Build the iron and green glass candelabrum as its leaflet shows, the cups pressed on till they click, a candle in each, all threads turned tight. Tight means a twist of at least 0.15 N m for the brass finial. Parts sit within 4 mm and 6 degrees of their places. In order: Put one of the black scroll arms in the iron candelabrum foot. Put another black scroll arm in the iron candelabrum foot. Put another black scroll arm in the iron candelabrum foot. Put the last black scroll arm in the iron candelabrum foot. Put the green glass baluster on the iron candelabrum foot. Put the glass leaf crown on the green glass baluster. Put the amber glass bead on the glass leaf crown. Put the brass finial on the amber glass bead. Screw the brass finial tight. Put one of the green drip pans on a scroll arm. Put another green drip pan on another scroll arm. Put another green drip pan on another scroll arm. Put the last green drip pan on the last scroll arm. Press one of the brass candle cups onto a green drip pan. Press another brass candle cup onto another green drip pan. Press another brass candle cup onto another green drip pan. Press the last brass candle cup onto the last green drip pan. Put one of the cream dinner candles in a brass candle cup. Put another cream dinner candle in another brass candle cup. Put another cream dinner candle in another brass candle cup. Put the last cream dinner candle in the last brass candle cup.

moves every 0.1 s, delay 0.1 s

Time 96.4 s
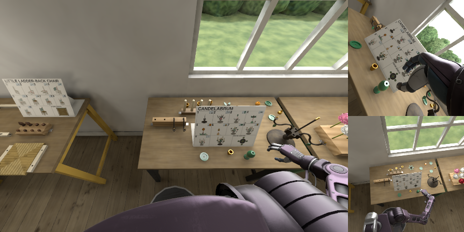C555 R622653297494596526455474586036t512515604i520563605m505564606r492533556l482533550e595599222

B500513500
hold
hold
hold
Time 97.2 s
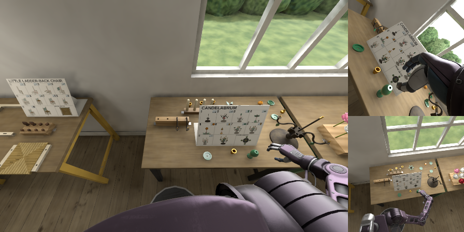C555 R621653297493596526455474586036t512515604i520563605m505564606r492533556l482533550e592599221

R471475516500503500500
R459470521500505500500
R448466526501507501500
R443466529501508501500
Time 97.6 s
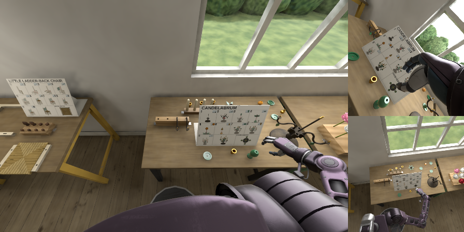C555 R609644303495596526460474588036t512515604i520563605m505564606r492533556l482533550e592597216

R440467531501509502500
R439470532501510502500e500506510
R437473532501511502500e490522520
R436476533501512502500e480536530
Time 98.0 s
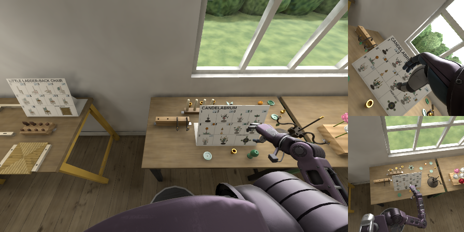C555 R590633313497596527469473591036t512515604i520563605m505564606r492533556l482533550e593595215

R435480533501512501500e473543540
R436485533501513501500e465545548
R435490534502513501500e456543552
R436497534502513501500e446538551
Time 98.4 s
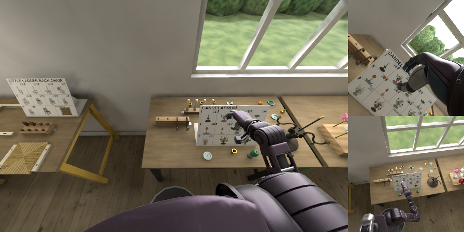C555 R566625326499596529485472595036t512515604i520563605m505564606r492533556l482533550e583611230

R436506533501512501500e437533545
R437516532501512501500e432527536
R441529529501511501500e439519523
R447541525502511500500e460510516
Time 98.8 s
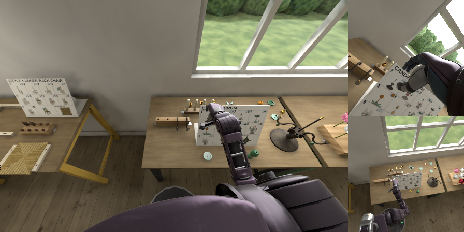C555 R542627339503595530502470595036t512515604i520563605m505564606r492533556l482533550e560624247

R457554520502510500500e482503511
R468561515502510500500e492500509
R478566510501509501500e497499509
R486564506501507501500e497499508
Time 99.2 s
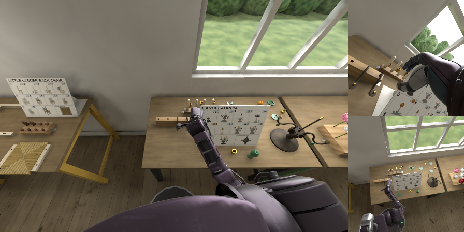C555 R525645348506595531515468594036t512515604i520563605m505564606r492533556l482533550e549627253

R492557502501505500500e500498508
R497547500500504500500e498499506
R500535499500503500500e497500504
R500524499e499500504
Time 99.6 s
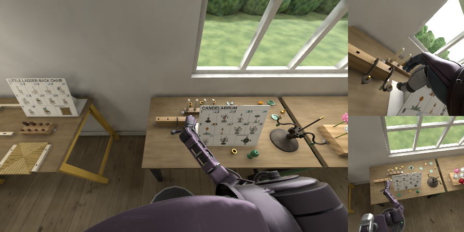C555 R521668350509595531524467592036t512515604i520563605m505564606r492533556l482533550e548626257

R500512499e502499503
hold
hold
hold
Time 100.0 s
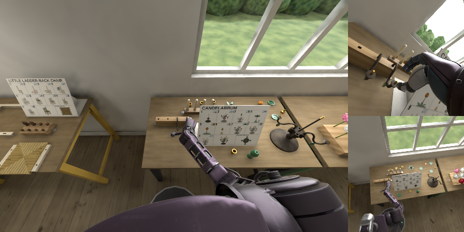C555 R521673350509595531524467591036t512515604i520563605m505564606r492533556l482533550e547626258

hold
hold
hold
R500500499
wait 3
Re506498505
Re518493514
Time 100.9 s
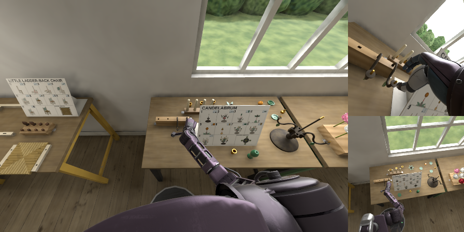C555 R521673349509595531524467591036t512515604i520563605m505564606r492533556l482533550e548626258

Re526489523
Re528486527
Re525484529
Re522482530
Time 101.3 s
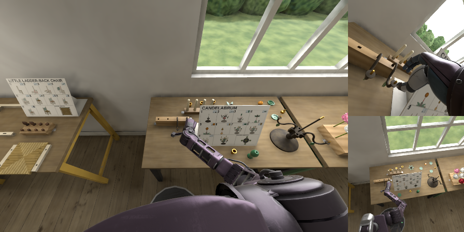C555 R521673349509594532524467591036t512515604i520563605m505564606r492533556l482533550e556623264

Re519480531
Re515480531
Re512479530
Re508479530
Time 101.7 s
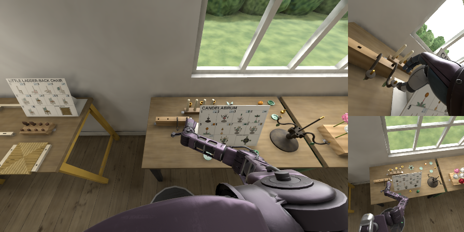C555 R521673349509594532524467591036t512515604i520563605m505564606r492533556l482533550e563616276

Re505478529
Re502477529
Re500477528
R500500500e497478527
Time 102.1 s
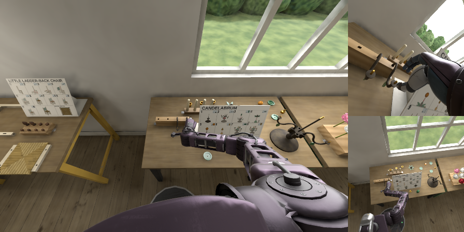C555 R521673349508594532524467591036t512515604i520563605m505564606r492533556l482533550e565608287

Re496480524
R500499500
R499499499
hold
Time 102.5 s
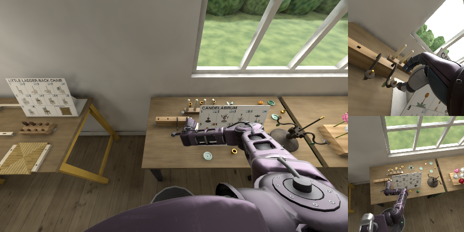C555 R521673349508595531524467591036t512515604i520563605m505564606r492533556l482533550e564600295

hold
hold
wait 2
R499509500
R500519501
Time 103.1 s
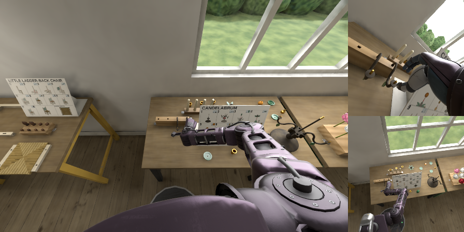C555 R521673349508595531524468591036t512515604i520563605m505564606r492533556l482533550e564600295

R500529501
R500532501501500500500e480514494
R499528500e481512495
R499520499
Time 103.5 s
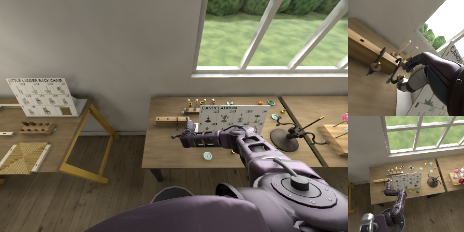C555 R522683350508595531524468591036t512515604i520563605m505564606r492533556l482533550e559605293

R499510499
hold
R500500499
hold
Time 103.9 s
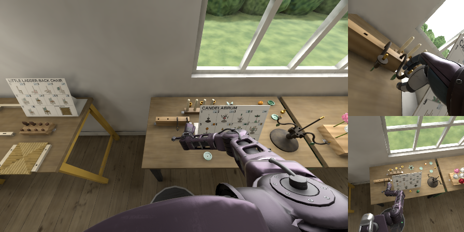C555 R521688350508594532524467591036t512515604i520563605m505564606r492533556l482533550e555607292

hold
Rt500505500i500495500m500494500
hold
Rt500505500i500495500m500494500
Rt500504500i500495500m500494500
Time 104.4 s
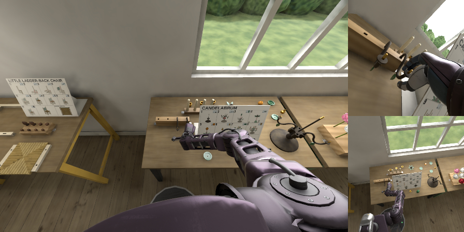C555 R522688350508594532524467591028t512519605i520559605m505559606r492533556l482533550e555607292

Rt500504500i500495500m500494500
Rt500504500i500495500m500494500
Rt500505500i500495500m500494500
Rt500504500i500495500m500494500
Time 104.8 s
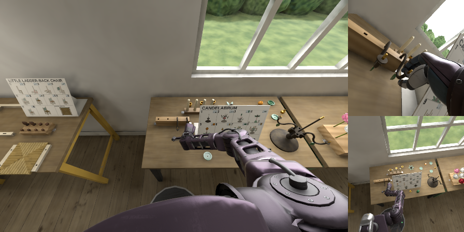C555 R522688350508594532524467591017t513523605i520553605m505552606r492533556l482533550e555607292

Rt500505500i500495500m500494500
Rt500505500i500499500m500499499
Rt500505500
Rt500505500
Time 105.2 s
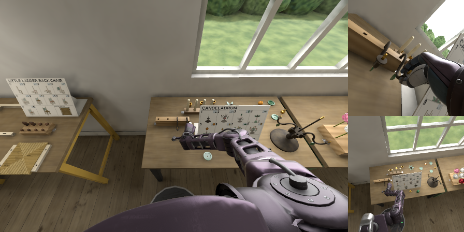C555 R522688350508594532524467591008t513529605i520551606m505549606r492533556l482533550e555607292

Rt500505500
Rt500503500i500498500
Rt500505498i499495499m500496499
Rt501510496i499492497m500494497r500500498l501500498
Rt501513495i499491497m499492497
Rt501513495i499493497r500500497
Rt501513495l501500498
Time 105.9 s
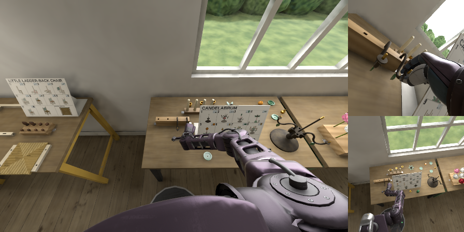C555 R522688350508594532524467591003t513533604i520549605m505548605r492533554l482533548e555607292

Rr500500498
Rr500500498l500500498
hold
Ri499493498r500500498l500500498
R499498499
R499494499r500500498l500501498
R499489499
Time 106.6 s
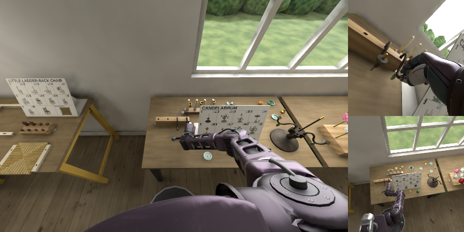C555 R522688350508595532524467591002t513533604i521549605m504547605r492533550l482533545e555607292

R499485499
R499484499r500501499l500501499
R500483500
R499482500
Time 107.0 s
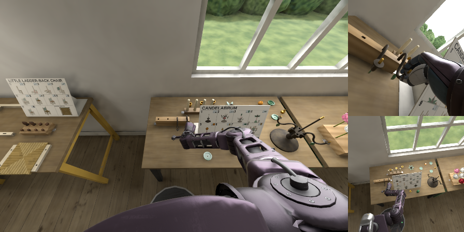C555 R522684350508595532525467591002t513533604i521549605m504547605r492533549l482534544e558605293

R499480499
R499478499r500501499e510489506
R499475499e511487507
R499471502
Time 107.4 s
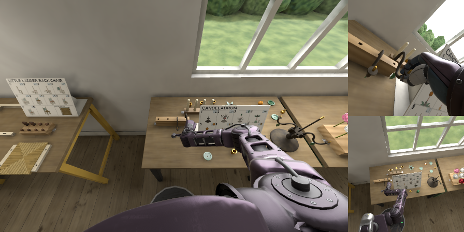C555 R522676350508595532524467591002t513533604i521548605m504547605r492534548l482535543e563602294

R498463510500501500500
R498455521r499501499l500501500
R497447531500502500500e506473518
R496442538500502500500e503469520
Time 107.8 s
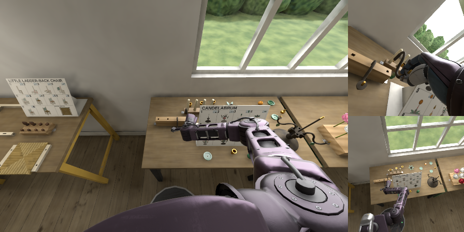C555 R521663354508595532525467591002t512533604i521548605m504547605r492535547l482535543e567596298

R496439541500503499500e499469520
R496439542e496470519
R496443540500502500500e494471518
R496447538500502500500e491474516
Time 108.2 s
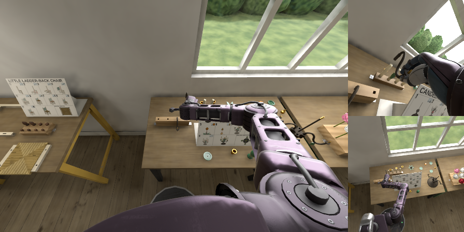C555 R521641369510595531528468590002t512533604i521548605m504547605r491536547l481536543e567584305

R496455533501502500500e490478513
R497463528
R498475520
R498483515
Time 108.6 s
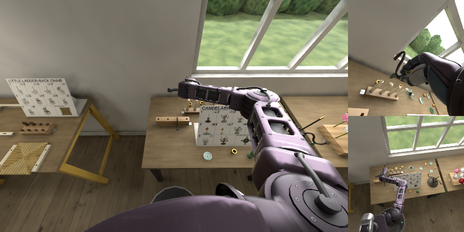C555 R520624382511595530530468590002t512533604i521548605m504547605r491536547l481536543e564575310

R499492508
hold
hold
hold
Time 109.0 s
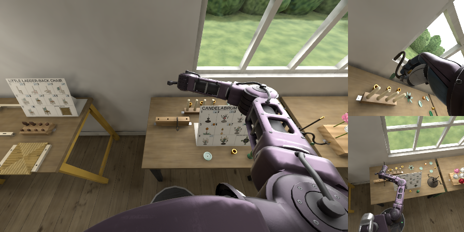C555 R520620387511595531530468590002t512533604i521548605m504547605r491536547l481536543e562573312

R499499498500501500500
hold
Rm500494496r500501500 B500497496
B500488484
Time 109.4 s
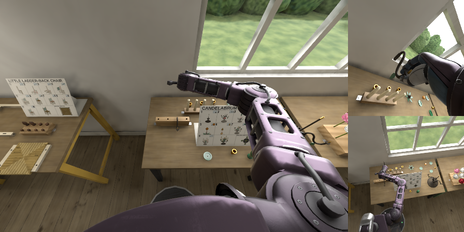C555 R520620387511595530531468590002t512533604i521548605m504547605r491536547l481536543e561573312

B499475467
B498463451
B497455438
B497451433
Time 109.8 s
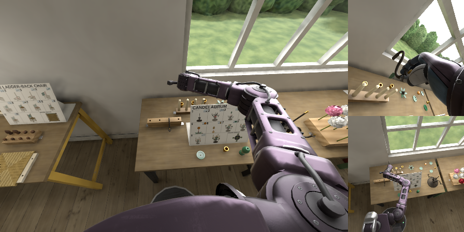C555 R521620387511595530531467590001t512534604i521548605m504547604r491536547l481536543e565573312

B497450432
B497454438
B497463449
B498473463
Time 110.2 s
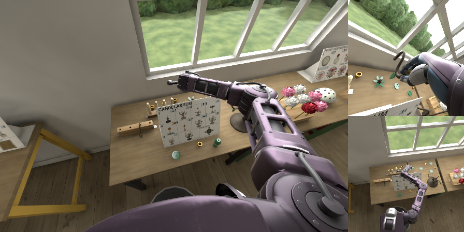C555 R519620387510595530531468590001t512534604i521548605m504547604r491536547l481536543e560573311

B500486481
hold
hold
hold
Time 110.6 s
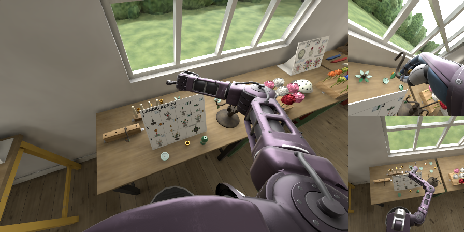C555 R518620387510595530531468590001t512533604i521548605m504547604r491536547l481536543e559573312

hold
hold
hold
Rt502513495i498494498m501495498
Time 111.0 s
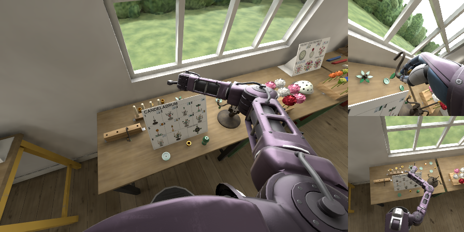C555 R520620387511595530531468590001t512533604i521548605m504547604r491536547l481536543e562573312

hold
hold
hold
hold
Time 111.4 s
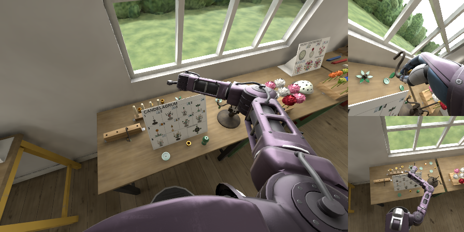C555 R519620387511595530531468590002t513533604i520548605m506547605r491536547l481536543e562573312

R501490498
R505481496500501500500
R519476490500503500500
R536479484500504500500
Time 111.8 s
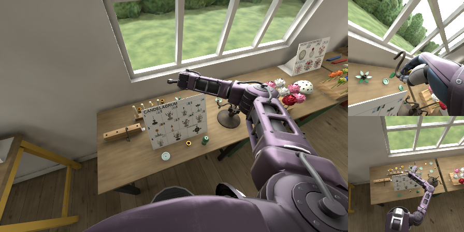C555 R520617387511595530531468590002t513533604i520548605m506547605r491536547l481536543e563572312

R550494479500506500500
R557510476499507500500e543498476
R558523475499508500500e539501474
R557529476499508500500e535503473
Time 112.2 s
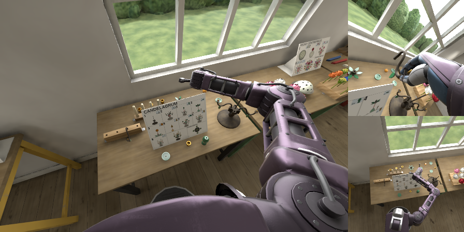C555 R537614380513595529537468587002t513533604i520548605m506547605r491536547l481536543e577570306

R554533477499508500500e530504474
R553536477499508500500
R553537478499509500500
R552539478499509500500
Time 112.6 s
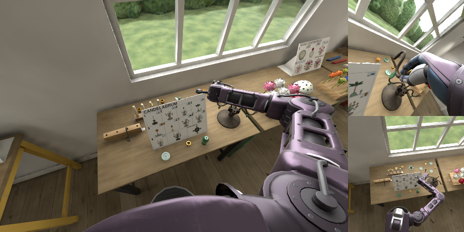C555 R558627371515595526546470583002t513533604i520548605m506548605r491536547l481536543e588571295

R551539479499508500500
R549540479499508500500
R546539480500507500500
R541537482500506500500
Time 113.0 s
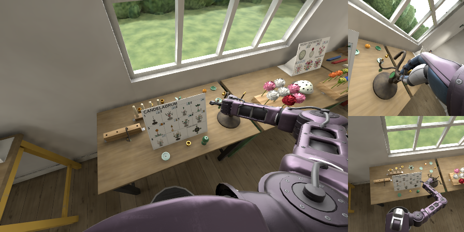C555 R578642363517596522555472578002t513533604i520548605m506547605r491536547l481536543e594574287

R534532485500504500500
R526527488500503499500
R517520492500502499500
R510514494e497505502
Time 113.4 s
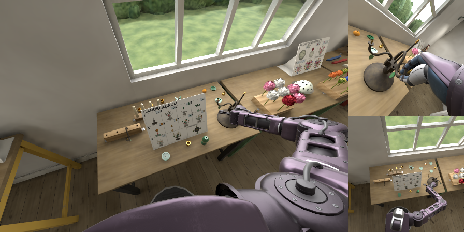C555 R592656358519596521560472575002t513533604i520548605m506548605r491536547l481536543e595578283

R505507497
hold
hold
hold
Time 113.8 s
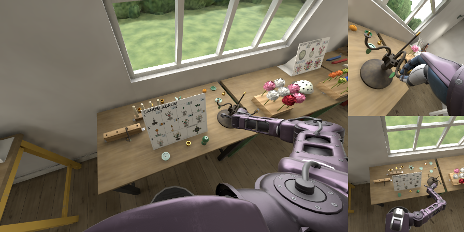C555 R596660356519596521561472574002t513533604i520548605m506548605r491536547l481536543e595579284

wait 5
R498498499
hold
hold
hold
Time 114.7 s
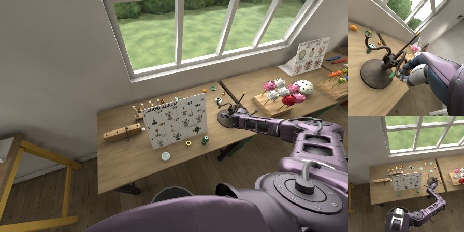C555 R595660356519596521561472574002t513533604i520548605m506548605r491536547l481536543e595579284

R498501501499503500500
R497502501498506499500
R496503502497508499500
R496502501497506499500
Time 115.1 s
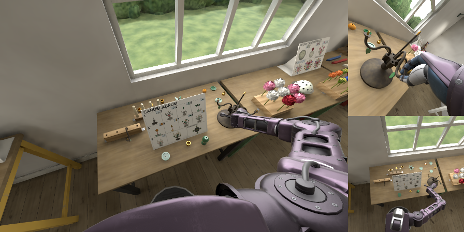C555 R595660357520596519563473572002t513533604i520548605m506548605r491536547l481536543e594580285

R497501501498504499500
hold
R499499499
hold
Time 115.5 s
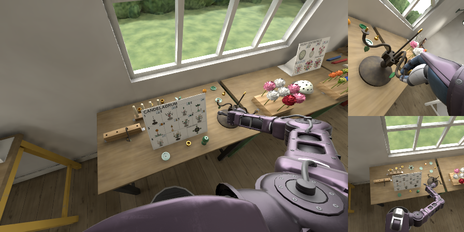C555 R595661357522597514567474569002t513533604i520548605m506547605r491536547l481536543e592581287

hold
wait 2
R499501499500500500500
R500503499499500501500
R500504499
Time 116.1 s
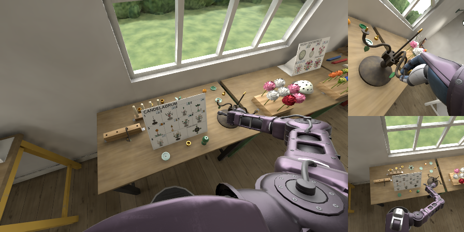C555 R595661357522596514568474569002t513533604i520548605m506548605r491536547l481536543e591582287

R500504499
R499504498
R499504498
R499504498i498495499
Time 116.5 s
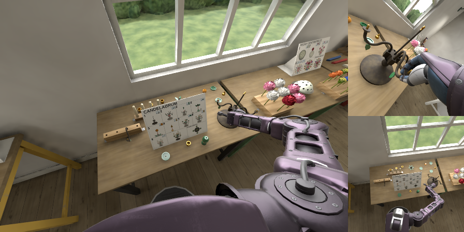C555 R595664357521597513568476569002t513533604i520548605m506548605r491536547l481536543e591583287

R499504499
R499505499
R499505500
hold
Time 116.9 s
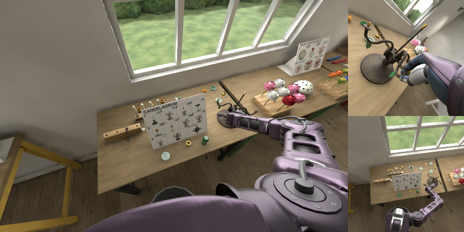C555 R595665357521597513568476569002t513534604i520549606m506547605r491536547l481536543e590584287

R499500500
hold
hold
R499502500
